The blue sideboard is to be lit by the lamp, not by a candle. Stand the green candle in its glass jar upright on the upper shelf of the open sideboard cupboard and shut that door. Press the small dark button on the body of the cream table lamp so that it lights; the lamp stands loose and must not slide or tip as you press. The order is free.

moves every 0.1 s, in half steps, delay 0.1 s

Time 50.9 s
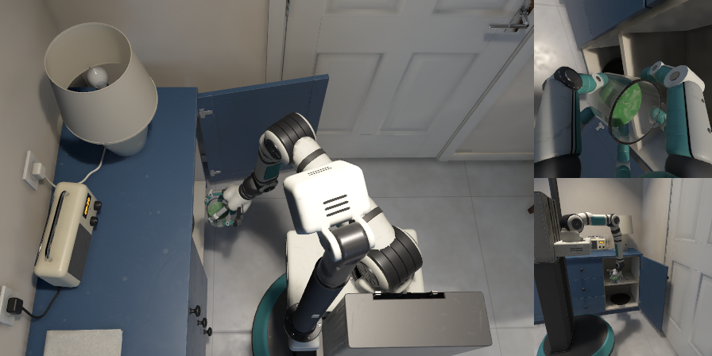C566 R470922404440579486455482588078t500454646i550483646m530541646r474536646l449483646e523774393

R410524512502506500500
R404510505502504500500
R403502501500504500500
R403500501
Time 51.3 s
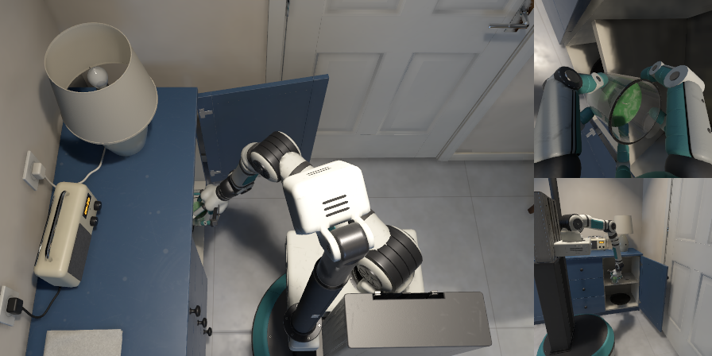C566 R449927406440579488458482589078t500454646i550483646m530541646r474536646l449483646e515783386

R407502500502504500500i479514494m492478495r511487495l519506496
R423508500
R445518501
R472524500
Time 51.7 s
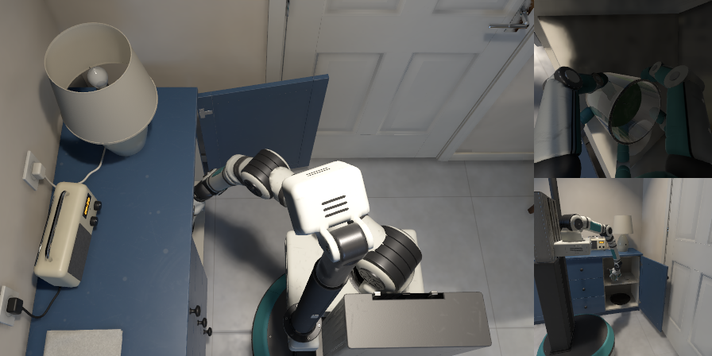C566 R432931407440579490460481590078t500454646i550483646m530541646r474536646l449483646e511794379

R492524499
R502516500
R502508500
Ri480513495r511488496
